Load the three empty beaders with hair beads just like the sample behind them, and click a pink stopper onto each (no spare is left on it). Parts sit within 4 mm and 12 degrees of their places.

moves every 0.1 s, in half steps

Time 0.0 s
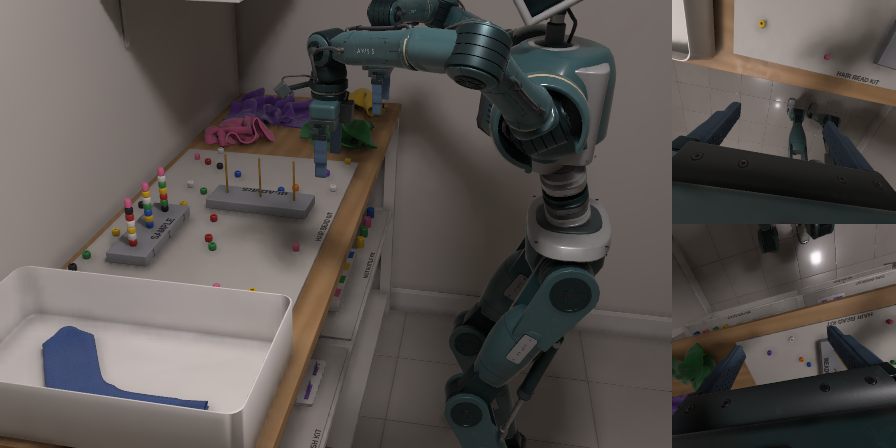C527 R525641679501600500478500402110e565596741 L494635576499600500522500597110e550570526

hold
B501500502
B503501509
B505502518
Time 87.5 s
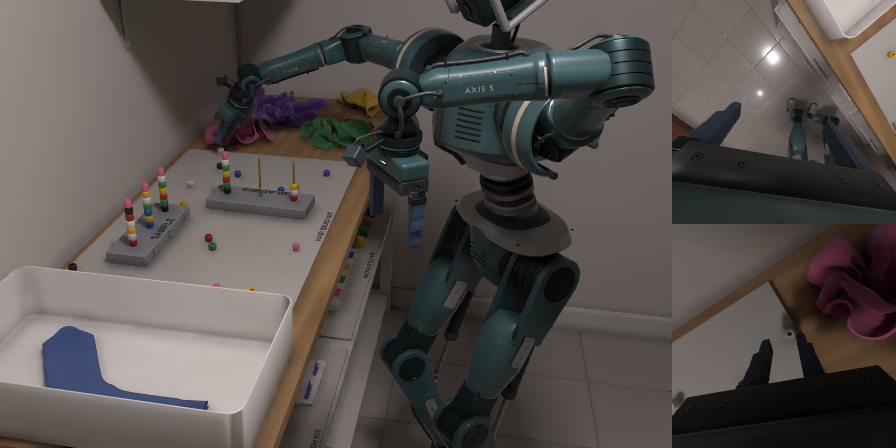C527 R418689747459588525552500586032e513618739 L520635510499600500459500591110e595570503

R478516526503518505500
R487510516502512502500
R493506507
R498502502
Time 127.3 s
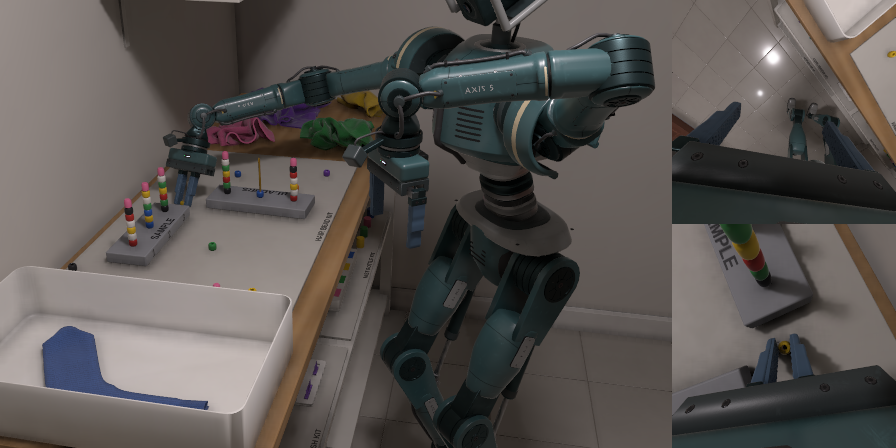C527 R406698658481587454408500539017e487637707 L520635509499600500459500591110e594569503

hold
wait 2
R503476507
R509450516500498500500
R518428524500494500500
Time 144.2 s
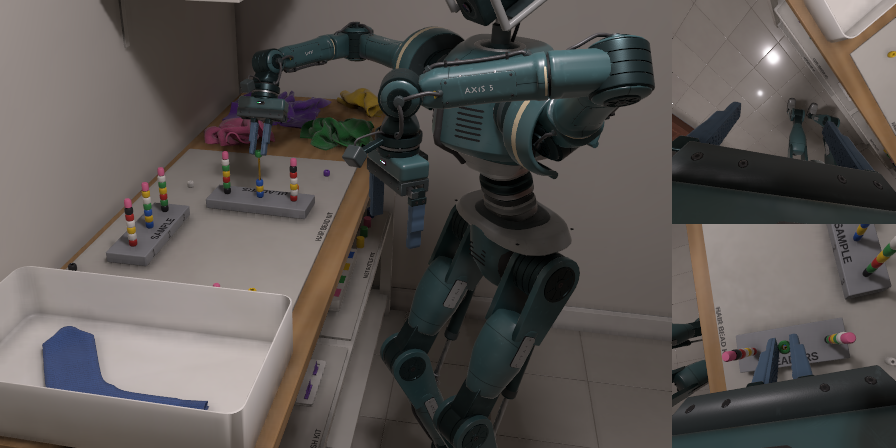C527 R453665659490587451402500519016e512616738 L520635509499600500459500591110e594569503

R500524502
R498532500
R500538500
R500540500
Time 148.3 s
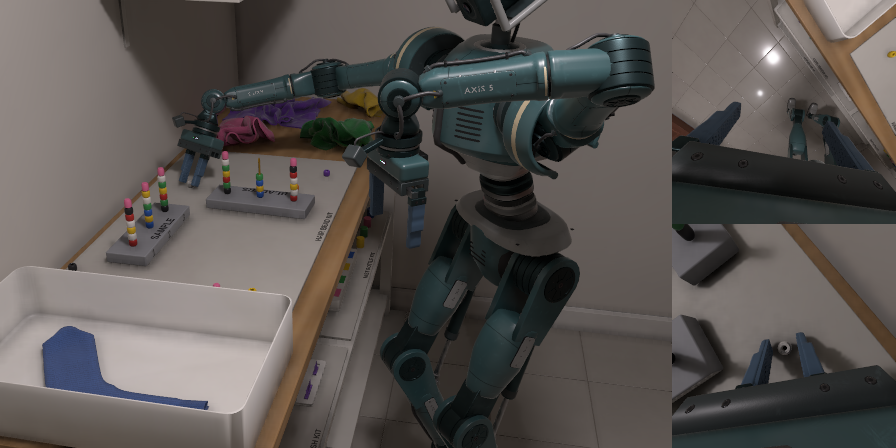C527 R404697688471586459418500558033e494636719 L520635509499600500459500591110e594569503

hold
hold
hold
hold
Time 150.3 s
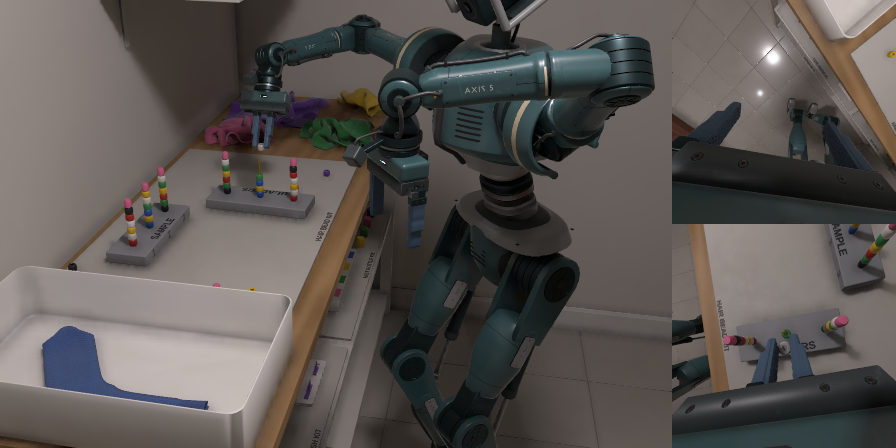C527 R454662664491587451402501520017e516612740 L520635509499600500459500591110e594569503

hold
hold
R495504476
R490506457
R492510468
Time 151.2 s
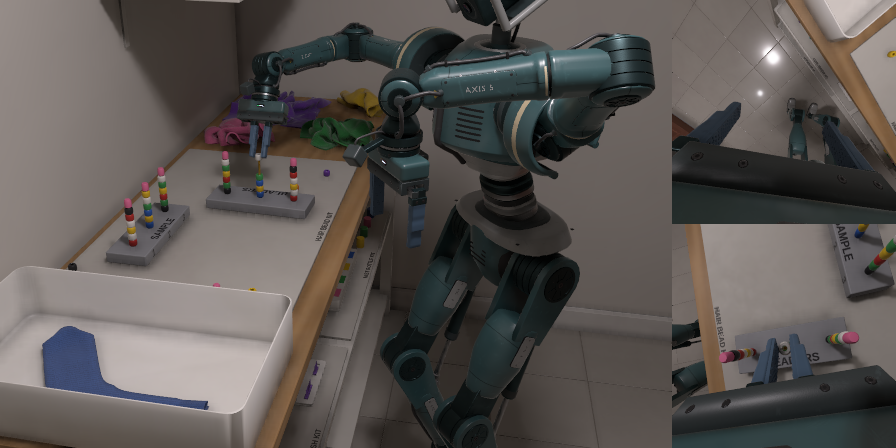C527 R453667659491587451402501520017e512617738 L520635510499600500459500591110e594569503

R500540500
R500536500
R500524500500500500516
R500512500
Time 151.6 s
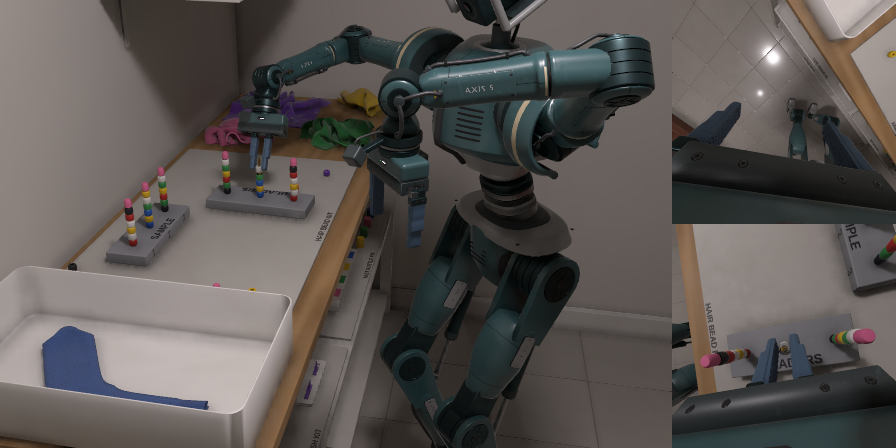C527 R453674658491587451402501520017e511618738 L520635509499600500459500591110e594569503

hold
hold
hold
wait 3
Re498492502
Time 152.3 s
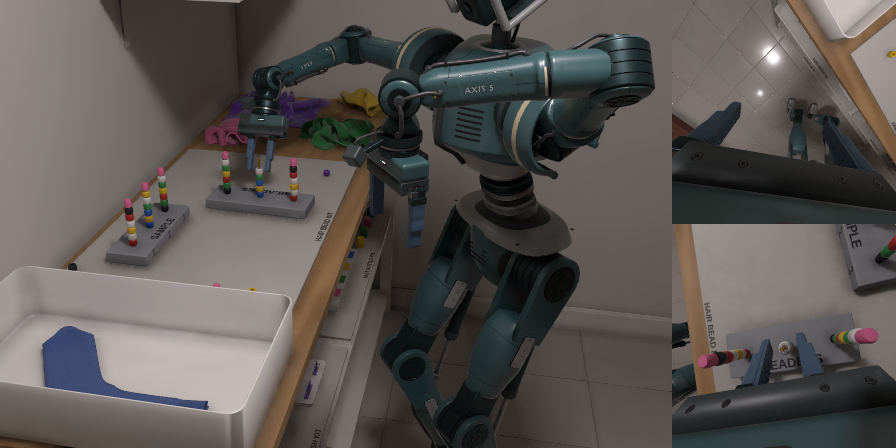C527 R453675659491587451402501520033e511618738 L520635509499600500459500591110e594569503

hold
hold
Re498498502
Re498488500 Le500500502
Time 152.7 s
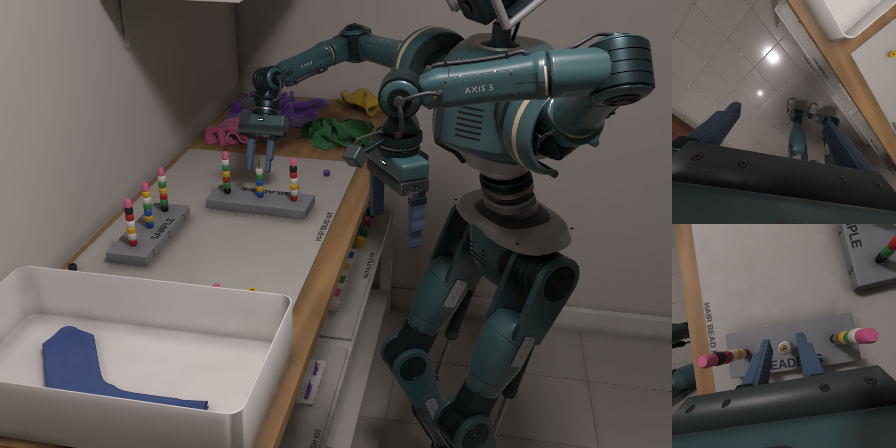C527 R453675659491587451402501520033e511617738 L520635509499600500459500591110e594569503

hold
hold
hold
Re500492500 Le500500502
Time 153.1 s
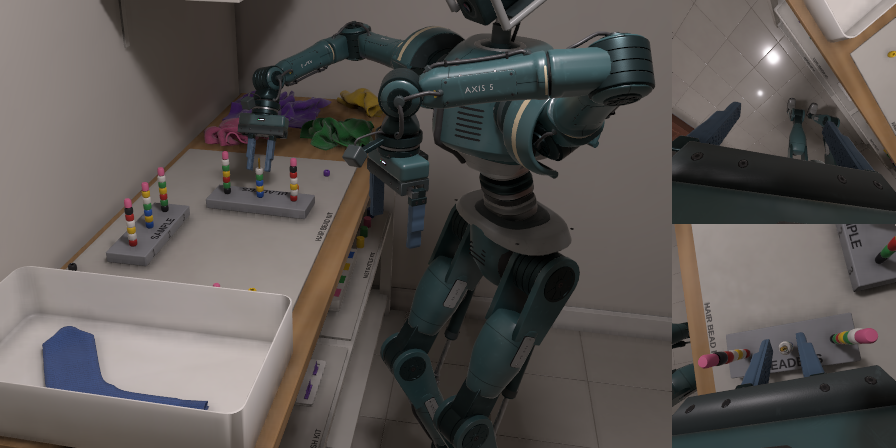C527 R453675659491587451402501520033e511616738 L520635509499600500459500591110e594569503

hold
hold
hold
R500502498e500496500
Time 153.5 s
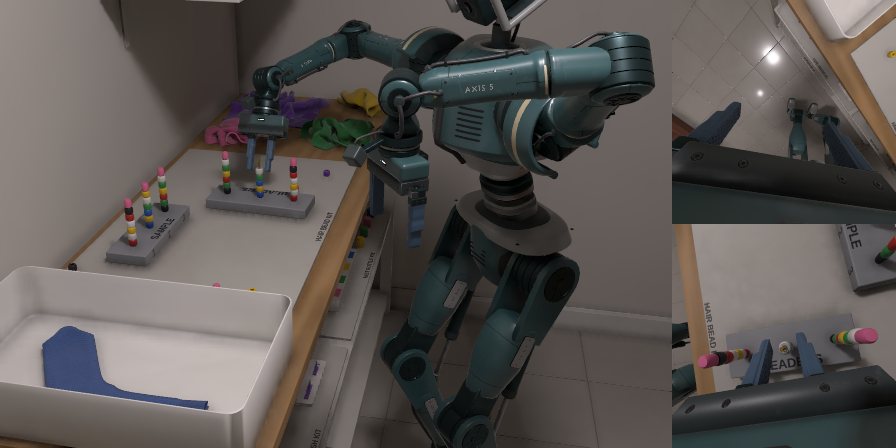C527 R453675659490587451402500520033e511615738 L520635509499600500459500591110e594569503

Re500496500
Re500498502
Re502500502
Re502500502
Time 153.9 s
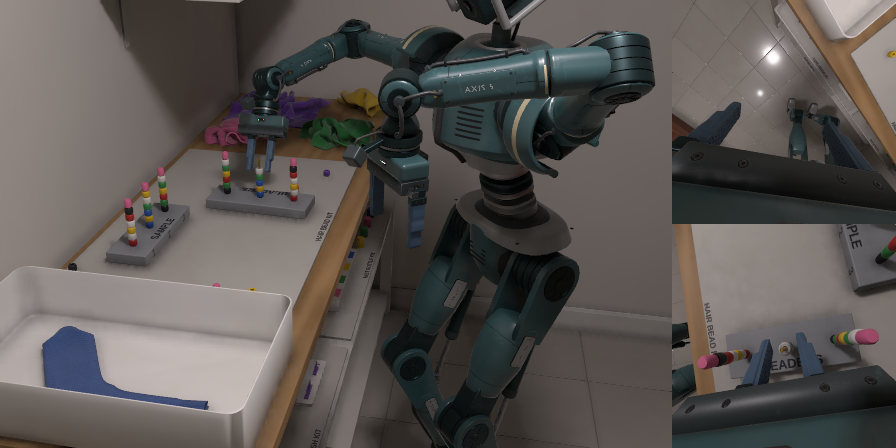C527 R453675658490587451402500520033e511614737 L520635509499600500459500591110e594569503

Re502496502
Re502494502
Re500496500
Re500498502
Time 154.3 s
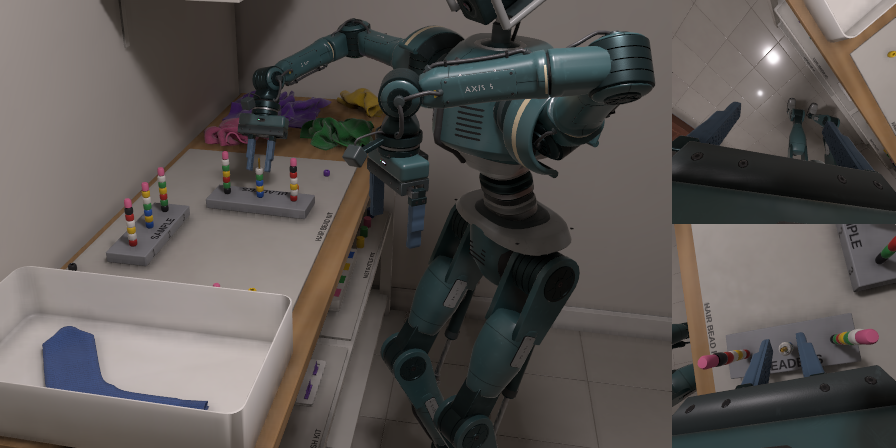C527 R453675658490587451402500520033e511614737 L520635509499600500459500591110e594568503

Re502496502
Re502496502
Re502498502
Re502496502
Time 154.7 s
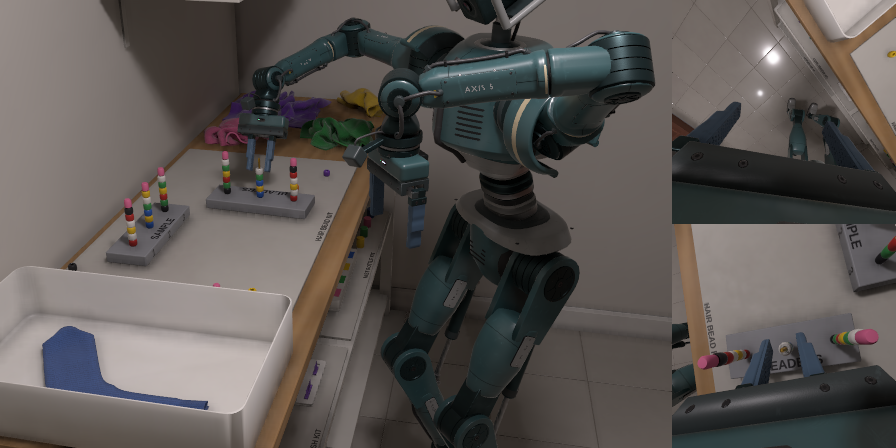C527 R453675658490587451402500520033e511613737 L520635509499600500459500591110e594568503

hold
hold
R498484489500502500500e496512497 Le502510502
R493470474500504500500e487508491
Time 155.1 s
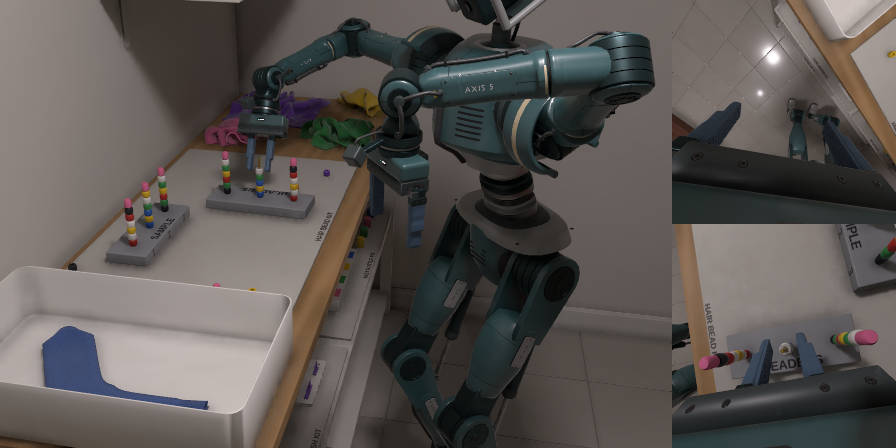C527 R452674657490587451402500520033e510614737 L520635509499600500459500591110e594569503

R487478442500510500500e463496472
R481490412498514500500e440484455
R482502398500514500500
R484508397500514500500
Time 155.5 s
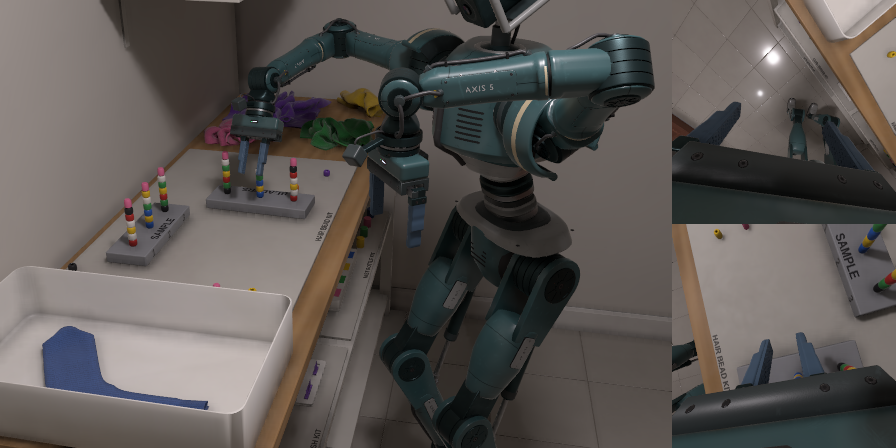C527 R449671641486587452404500529033e499612728 L520635509499600500459500591110e595570503

R490512398500514500500
R492516398500516500500
R494516399498516502500e443490417
R498518400498516502500
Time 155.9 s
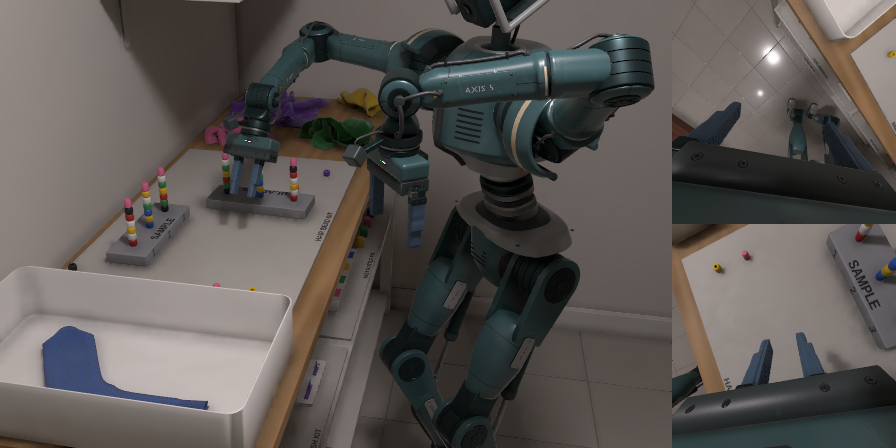C527 R447674618481587454408500539033e485610712 L520635509499600500459500591110e595570503

R502520400500514500500
R504522401500514500500
R506522401500516500500
R510522402498516500500e475506403
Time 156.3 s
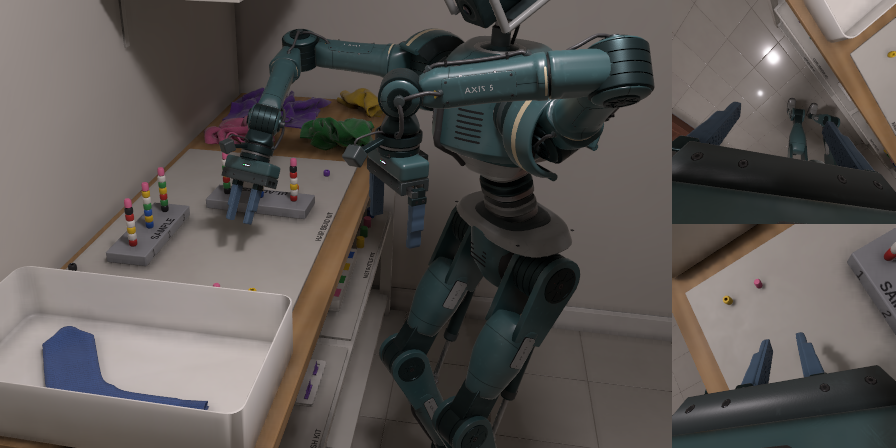C527 R448679596476587457413500549033e476611691 L520635509499600500459500591110e595570503

R514524403498516500500e482506398
R517526404500514500500
R521528404500514500500
R524528409500514500500
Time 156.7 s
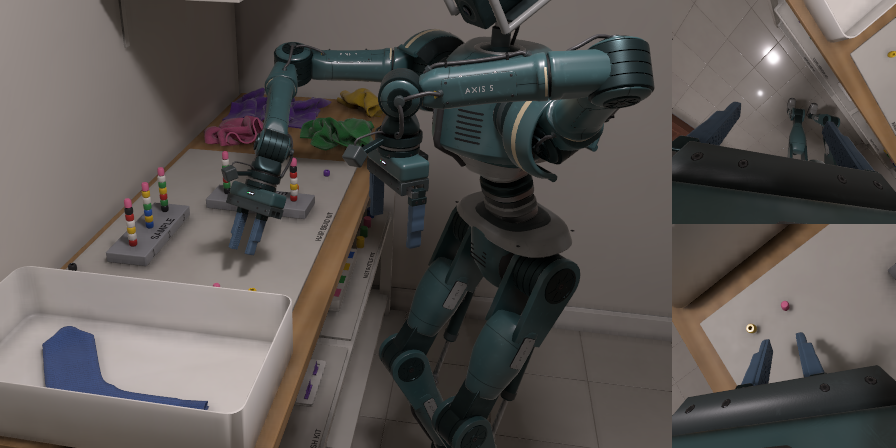C527 R451685574471587460419500559033e473614668 L520635509499600500459500591110e595570503

R524526421500514502500
R523522435500512502500
R517518455
R510514471498504500500
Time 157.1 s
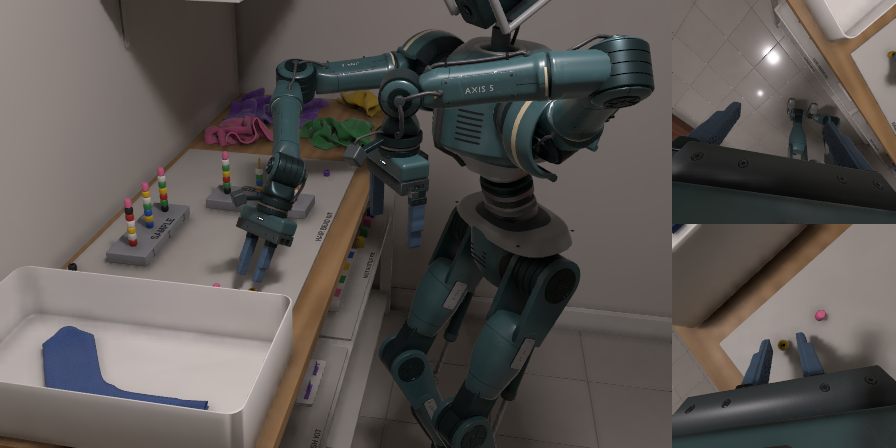C527 R456690560467587462424500565033e476619653 L520635509499600500459500591110e595570503

R504508489
R500502498
hold
hold
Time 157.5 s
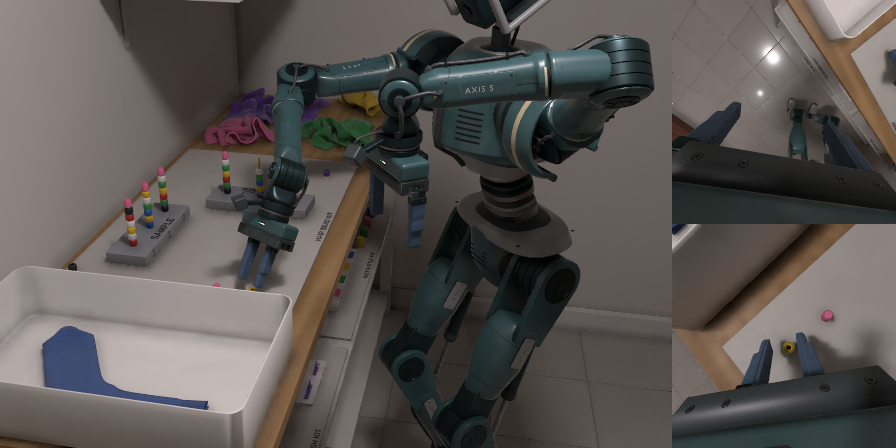C527 R457691558467586462425501566033e476620651 L520635509499600500459500591110e595570503

R496520501502500500500
R493540503
R496536501
R500518500500500500474
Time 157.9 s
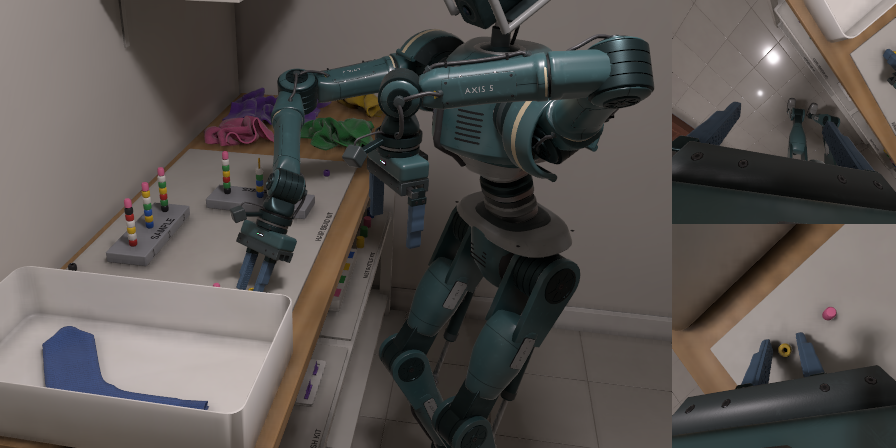C527 R456697559467587463425500566033e477623650 L520635509499600500459500591110e595570503

hold
hold
hold
hold
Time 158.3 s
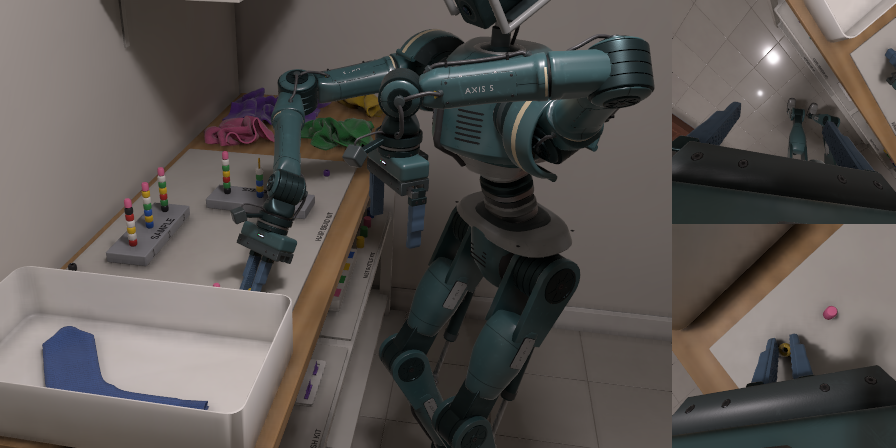C527 R456697559467587463425500566017e477623650 L520635509499600500459500591110e595570503

hold
hold
R502482519500498500500e493480523
R504464542500494500500e486466550
R505454568500490500500e483460576
